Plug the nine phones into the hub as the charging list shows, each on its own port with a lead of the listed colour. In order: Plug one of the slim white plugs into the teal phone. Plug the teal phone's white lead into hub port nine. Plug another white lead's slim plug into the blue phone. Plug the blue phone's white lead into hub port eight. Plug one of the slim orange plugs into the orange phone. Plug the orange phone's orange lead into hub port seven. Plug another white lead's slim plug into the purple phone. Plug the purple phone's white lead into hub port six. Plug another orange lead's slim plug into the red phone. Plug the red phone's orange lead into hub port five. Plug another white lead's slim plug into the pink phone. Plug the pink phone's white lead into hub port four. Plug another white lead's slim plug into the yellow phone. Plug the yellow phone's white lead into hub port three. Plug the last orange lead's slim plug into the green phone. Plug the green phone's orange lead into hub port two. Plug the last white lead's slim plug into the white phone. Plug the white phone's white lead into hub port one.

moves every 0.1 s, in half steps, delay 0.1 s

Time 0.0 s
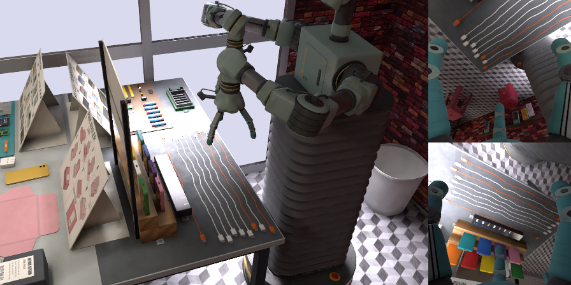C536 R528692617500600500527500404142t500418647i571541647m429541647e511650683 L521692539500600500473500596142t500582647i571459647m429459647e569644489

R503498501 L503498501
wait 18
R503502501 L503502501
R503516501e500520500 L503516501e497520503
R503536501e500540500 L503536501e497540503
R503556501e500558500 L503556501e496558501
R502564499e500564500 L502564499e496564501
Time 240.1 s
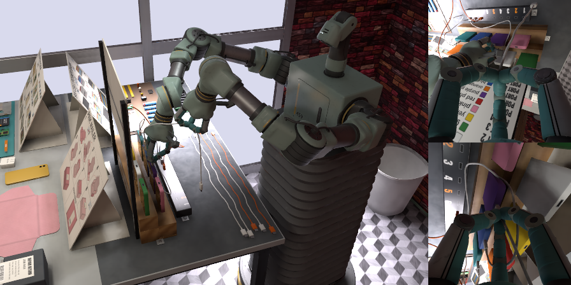C536 R460726544475597492404474489000t500495645i507503646m490506646e493652615 L491675520470590533563544437000t500506634i508496633m495497634e564655473

hold
R505520503
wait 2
R505516503t500503498i492496495m507496496
R505512503t500494500i500501498m500499498
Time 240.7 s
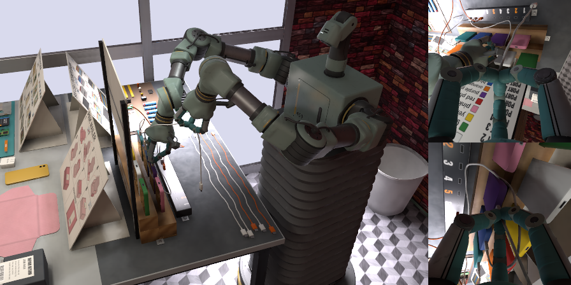C536 R460726544475596492404474489000t500496645i507504646m490506646e493652615 L491675520470590533563544437000t500506634i508496633m495497634e564655474

R505508503t500485501i509506500m493504500
R505504503t500482502i513508501m490505501
R504500501i514508502m489505502
R504492501
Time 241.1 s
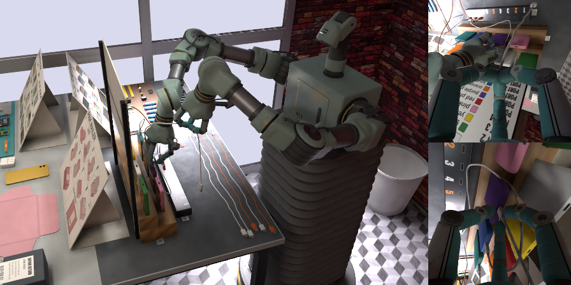C536 R460727544476597492404475489026t500479646i518510646m482511646e493652615 L490675520471590533564544437000t500506634i508496633m495497634e564655474

R513486502i503502501m497501501
R526486504m500500501
R546482507i499499500m501500500
R563480508500498500500 L504498501
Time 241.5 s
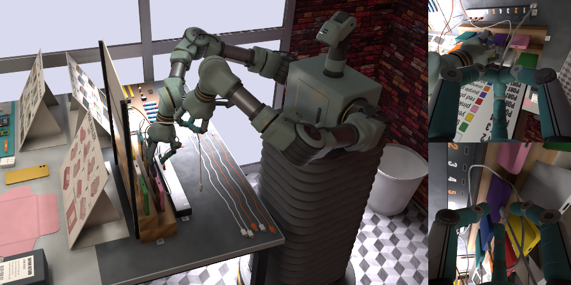C536 R462726545476597492404475489032t500477647i521512647m479512647e494651616 L491675520470590533563544437000t500506634i508496633m495497634e564655473

R575476512501492502500 L504496501
R579478519499484504500
R577478526499468509500 L504494501
R573482532499452511500 L505494503
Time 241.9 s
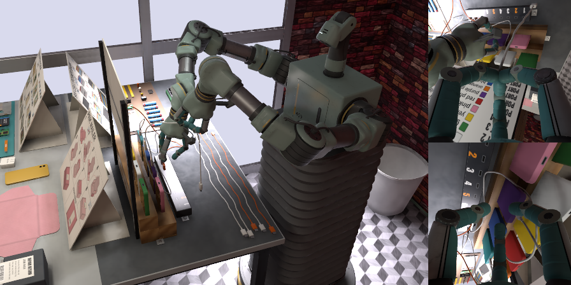C536 R474722547474596490405473482031t500477647i520512647m480512646e495645621 L491675520470590533563544437000t500506634i508496633m495497634e565654473

R569488535500440515500 L505492503
R567494534500434515500 L505492503
R568508529498436515500 L507492502
R570522522498444513500
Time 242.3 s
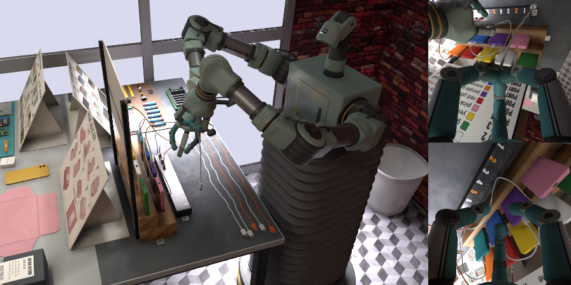C536 R483721552472594482417467456031t500477647i520512647m480512646e496645628 L491674520470590533563544437000t500506634i508496633m495497634e565654473

R568542510499462509500 L506494500
R563554499
R550552493501492502500
R537540491 L504496499
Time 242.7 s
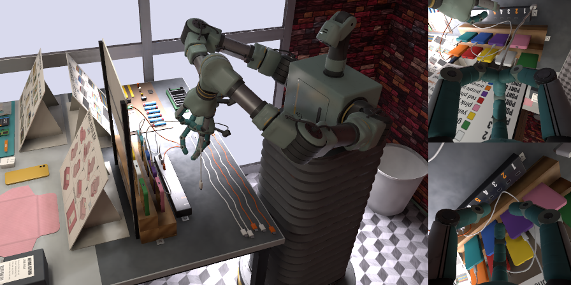C536 R493728553471593476429462440031t500477647i520512647m480512646e494649633 L492673520470590533563544437000t500506634i508496633m495497634e565654473

R521522494 L504496501
hold
R506502500
hold
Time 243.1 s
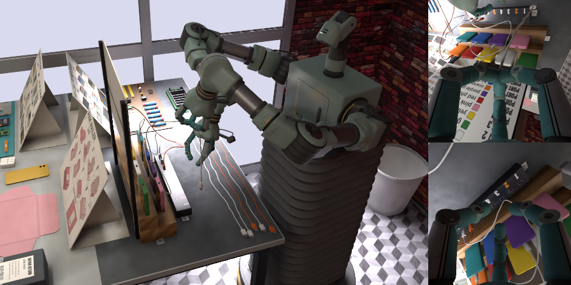C536 R497732552471593476430462439031t500477647i520512647m480512646e493652629 L492673520471590533563544437000t500506634i508496633m495497634e565654473

hold
hold
R506496494500502500500
R510496486500506500500
R520492471502510499500
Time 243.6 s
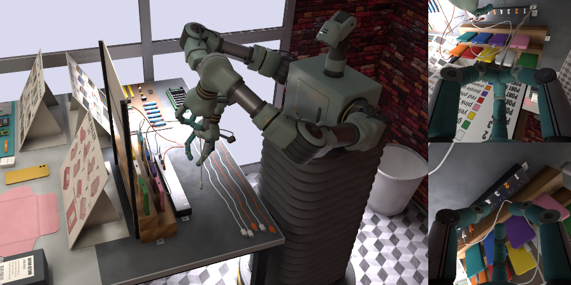C536 R497732552471593476430462440031t500477647i520512647m480512646e493652629 L492673520471590533563544437000t500506634i508496633m495497634e565653473

R530490453501516497500
R542488433503522497500
R551486415503528495500
R557482401503534495500
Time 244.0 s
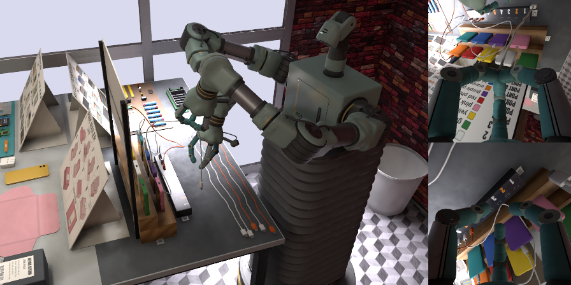C536 R500731546471593479425464445031t500477647i520512647m480512646e494648619 L492673520471590533563544436000t500506634i508496633m495497634e565653473

R555482395501536497500
R534486406497530505500e543484382
R504492424492522515500e534498412
R477498446488512523500e517510447
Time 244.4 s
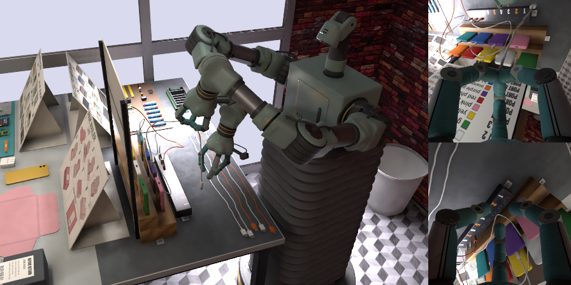C536 R508729530469594485416465459031t500477647i520512647m480512646e501642597 L492673520471590533563544437000t500506634i508496633m495497634e565653473

R462502466487504525500
R462502480490500522500
R471500488493500517500
hold
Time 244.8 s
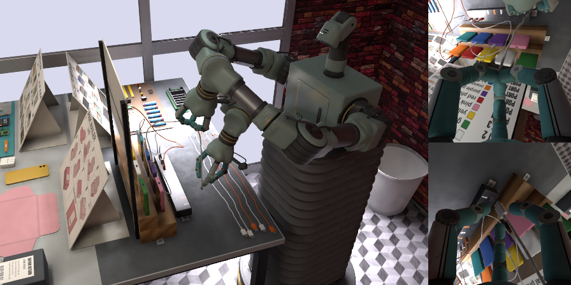C536 R502729523456588481419452466031t500477647i520512647m480512646e504643590 L492673520470590533563544437000t500506634i508496633m495497634e565653473

hold
hold
R501498502
hold
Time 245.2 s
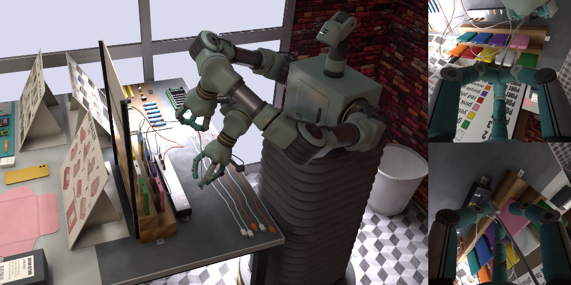C536 R501729522453586480421449466031t500477647i520512647m480512646e504643589 L492673520470590533563544437000t500506634i508496633m495497634e565653473

hold
hold
hold
R501498504
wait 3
R500498506
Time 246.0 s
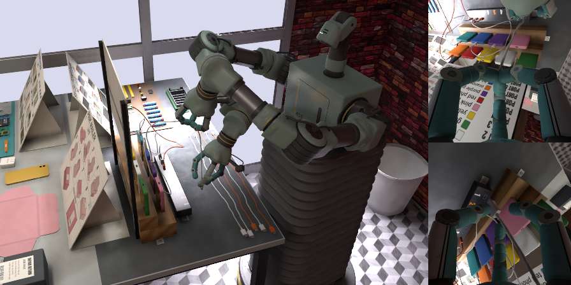C536 R501729522453586480421449466031t500477647i520512647m480512646e504644590 L492673520470590533563544437000t500506634i508496633m495497634e565654473

R499498509t500504500i496498500m503498500
Rt500505500m504497500
R500496506t500505500i496498500
Rt500505500i495497500m504497500
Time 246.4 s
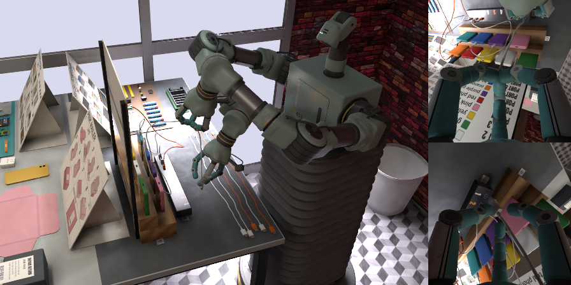C536 R500729523453586480421449466023t500481647i517510647m483510646e503644591 L492673520470590533563544437000t500506634i508496633m495497634e565654473

Rt500505500m504498500
Rt500505500i495497500m504498500
R503498501t500505500i495497500m504498500
Rt500505500i495497500m504498500
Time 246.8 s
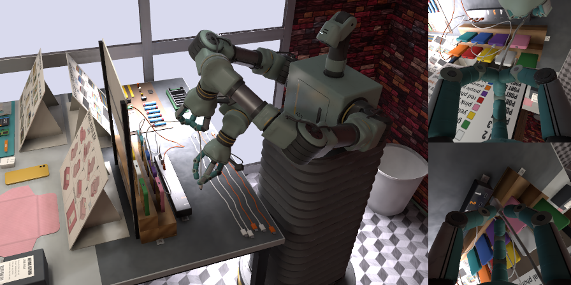C536 R500729523453586480421449466011t500487647i512507647m487507647e503643591 L492673520470590533563544437000t500506634i508496633m495497634e565654473

Rt500505500i495497500m504498500
Rt500501500i495497500m504497500
Ri499499499m504497500
Rm503499500
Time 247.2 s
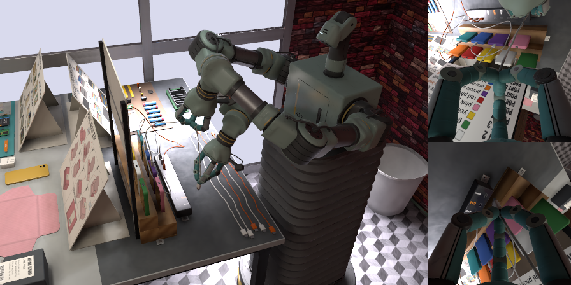C536 R500729523453586480421449466005t500490647i509505648m491505647e503644591 L492673520470590533563544437000t500506634i508496633m495497634e565654473

Rt500505498i494496496m505498497
Rt500506498i492496497
Rt500505498i493496497
hold
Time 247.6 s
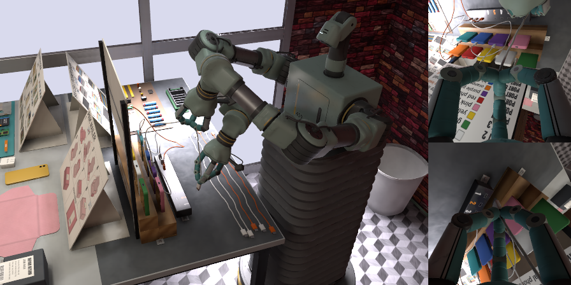C536 R500729523453586480421449466002t500492646i508505647m492504647e503644591 L492673520470590533563544437000t500506634i508496633m495497634e565654473

hold
R503496501496500499500t500505497i491495495m507497496 L500500506
R503496501491500497500t500506497m507496496 L498506513
R503494501481500493500m508496495 L494514527
R503494501472500490500i490494494 L490522541
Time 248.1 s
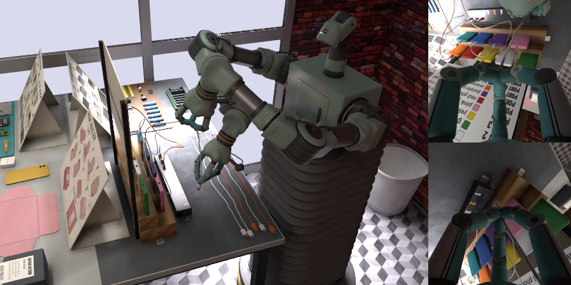C536 R500729523454586478420449468002t500492646i508505647m491504647e502644593 L491674521470590533563544437000t500506634i508496633m495497634e564654474

R502492499460500487500 L486528548e470528526
R502490499451500484500 L484530551i492504495m508504494
R502488499446500481500t500506497 L488524543t500502499i499500499m500500499
R504488499444500480500m509495495 L493516531t500516504i514492505m484491505
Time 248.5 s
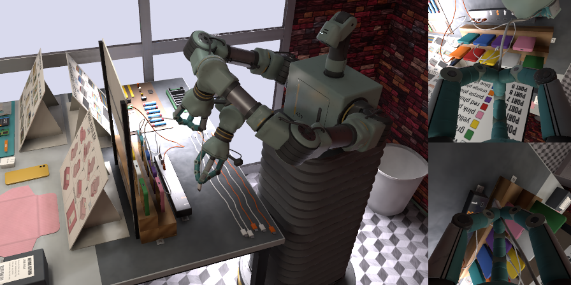C536 R501728522459584463417449477002t500493646i508505647m491504647e497649601 L489678527471590533564544437000t500506634i508496633m495497634e561657477

R504490499449500482500t500507497i489494494 L497508518t500527507i524486507m473485507
R504490499455500484500i488493493m510495494 Lt500525506i524486507m474485506
R503492497467500489500 L503500503t500518503
R503494497477500493500 Lt500509501
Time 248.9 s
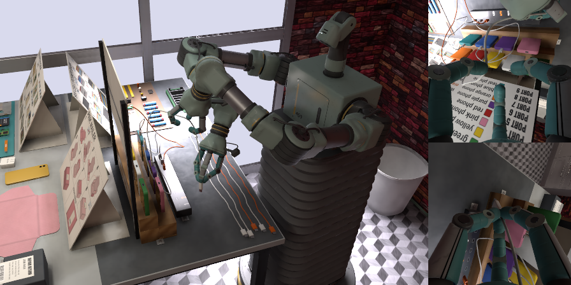C536 R501727521467574441412454491002t500493646i508505647m491505647e491661615 L488680531471590533564544437045t500530640i527485640m474485640e559659479

R504496499486500496500 Lt500505500
L504496499t500502499
R500498506497500499500 L506492498498502501500
R496500514501500497500 L509484495496504501500
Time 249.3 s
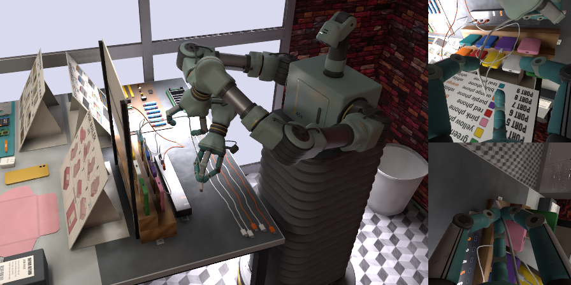C536 R501726521470568433410456495002t500493646i508505647m491505647e489667621 L488680531471590533563544437062t500539641i533481641m466481640e559659479

R489504531507502496500 L512472490492506502500
R479508548512502492500 L515462487489508505500
R469510568518504490500 L518456484485510507500
R460514586523506487500 L518452484485510507500
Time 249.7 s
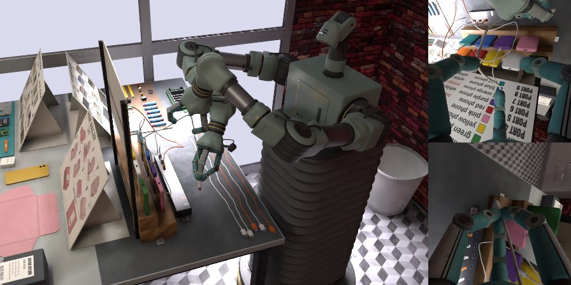C536 R499727526471572436409459494002t500493646i508505647m491505647e490665627 L489676529470591530561542433062t500539640i534481641m466481640e561654479

R452516596525506486500e512466572 L518452484485510507500
R448520604526508484500 L519452481485510505500
R445520607528508483500 L519452481485510505500
R443522606531508484500 L519452481485510507500
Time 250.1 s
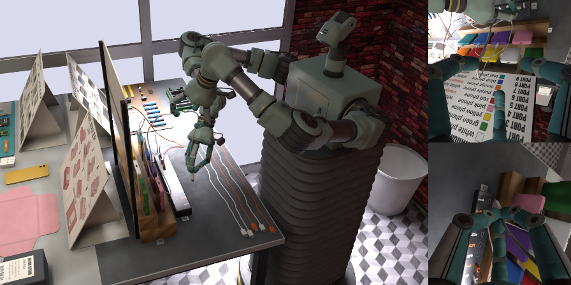C536 R491731541475581448406467493002t500493646i508505647m491505647e492660639 L492669526469592524555538426062t500539640i534481641m466481640e563647479

R441526600534506489500 L519452481485510507500
R436534591539506496500 L519452481483512507500
R433542581545504505500 L519452481483512507500
R430546572550502512500 L519454481485510507500
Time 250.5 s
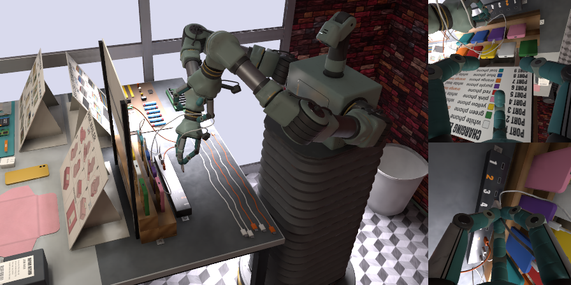C536 R481736557478591465404473491002t500493646i508505647m491505647e493658644 L494662523467592518549534420062t500539640i534481641m466481640e567640480

R437546559548500514500 L516460483489508505500
R446544548542500514500e489510451 L513468488490506503500
R461546535531500511500e487530464 L510480493
R474546525519500509500e487542479
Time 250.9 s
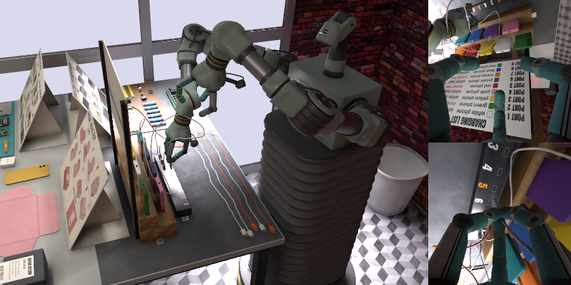C536 R470744567472595488406470484002t500493646i508505647m491505647e492659638 L496656521465593514545530416062t500539640i534481641m466481640e569636480

R487542512
R495532506
R501520502 L504496499
hold
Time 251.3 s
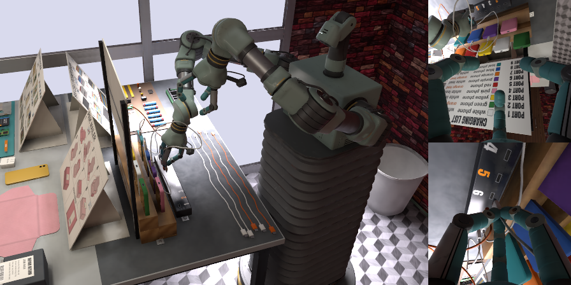C536 R468750570469595493407469482002t500493646i508505647m491505647e491663637 L496656521465593513544529415062t500539640i534481641m466481640e569635480

hold
hold
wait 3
R503496497
hold
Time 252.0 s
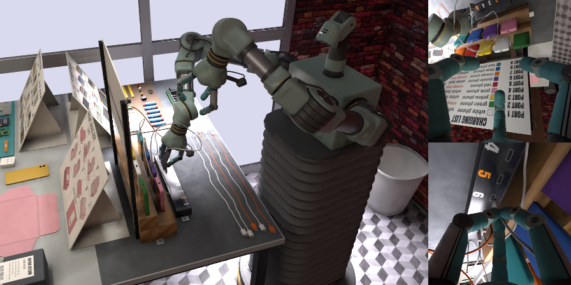C536 R467752570469595494407468482002t500493646i508505647m491505647e491664637 L496656520465593513544529415062t500539640i534481641m466481640e569635481

hold
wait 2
R504498499
R506500498
R506504498
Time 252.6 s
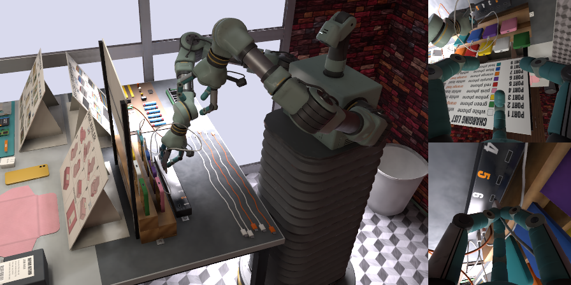C536 R468752570469595494407468482002t500493646i508505647m491505647e491664636 L496656521465593513544529415062t500539640i534481641m466481640e569635481

R506506498
R504508499
R502510499
R501508502
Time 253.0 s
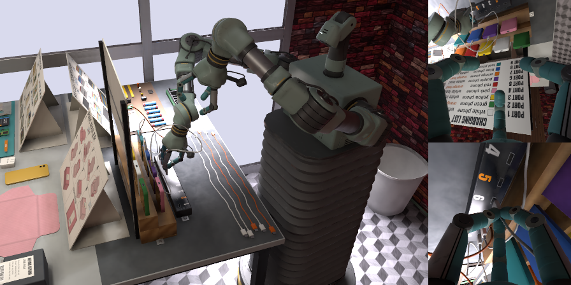C536 R468753569469595494407468482002t500493646i508505647m491505647e490665636 L496656520465593513544529415062t500539640i534481641m466481640e569635481

R503508501
hold
hold
hold
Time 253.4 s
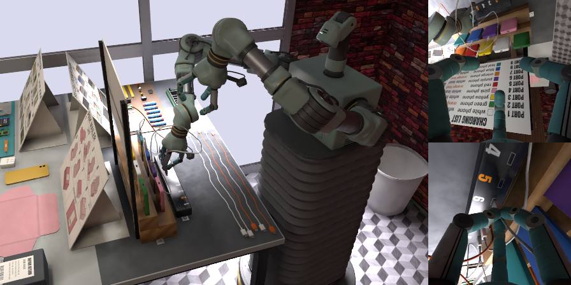C536 R468754569469595493407468482001t500493646i508505647m491505647e490666636 L496656520465593513544529415062t500539640i534481641m466481640e569635481

R502496499
R502492499
hold
R503492501
hold
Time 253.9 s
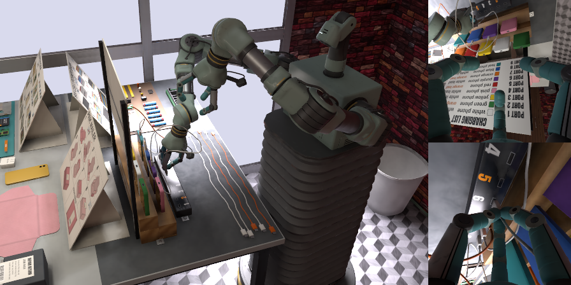C536 R468754569469595494407468482001t500493646i508505647m491505647e490665636 L496656520465593513544529415062t500539640i534481641m466481640e569635481

R503496501
R502502499
R502506499
R502508499
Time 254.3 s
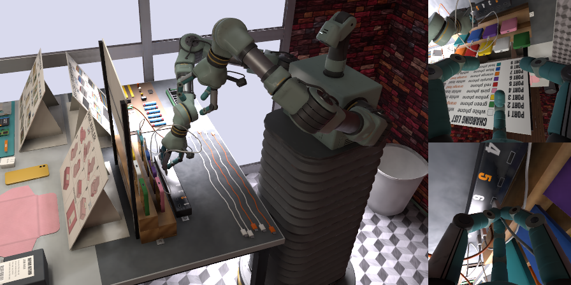C536 R467754570469595494407468482001t500493646i508505647m491505647e490666636 L496656521465593513544529415062t500539640i534481641m466481640e569635481

R503508501
R504512501
R507516502
R509520503
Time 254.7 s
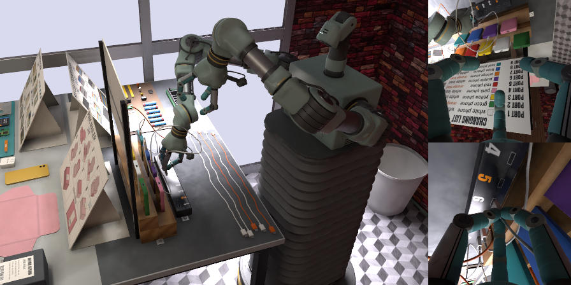C536 R468755570469595493407468482001t500494646i508505647m491505647e490666636 L496655520465593513544529415062t500539640i534481641m466481640e569635481

R509524503
R510526505
R508528506
R508520504
